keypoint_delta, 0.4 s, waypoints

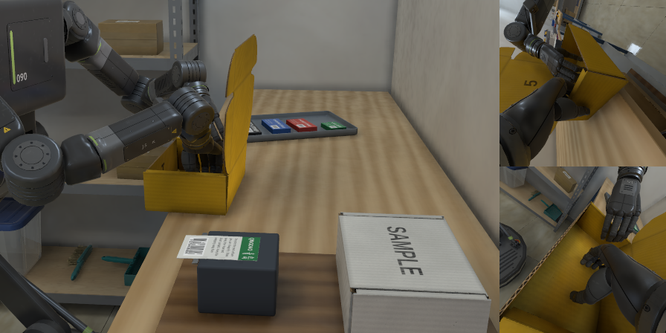R -113 465 1241, 1 100 0, 11 0 99, 62, tips 14 6 124, 20 81 125, 4 84 125, -13 86 121, -27 88 109. L -76 437 1393, 50 86 -11, 11 7 99, 11, tips 16 -42 126, 21 -67 125, 4 -68 125, -12 -70 122, -27 -77 109. Base. Camera 1302, 0 32 95, 100 -1 0

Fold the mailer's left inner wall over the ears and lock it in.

R497510501498501504497501495t501504500i501504500m500501501r500500500 L486528497537471489539473510t497482493i500505499m500505498r500506499l500507500 B500500500
